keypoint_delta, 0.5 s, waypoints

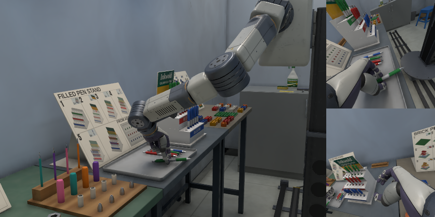R 266 149 1664, -39 57 -73, -85 8 51, 30, tips 15 24 124, 24 69 126, 7 69 125, -10 40 66, -22 39 60. L 15 381 1117, 29 96 -6, -20 0 -98, 7, tips 15 -31 124, 15 -62 125, 7 -43 73, -10 -41 65, -21 -40 59. Base. Camera 1221, 0 17 99, 100 1 0

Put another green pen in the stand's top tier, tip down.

R501500500503500498495500502t500499501m500500500r500500500l500500500 L466516509566468493563468480t500492501i501509501m499500501r500500500l500501501 B500500500
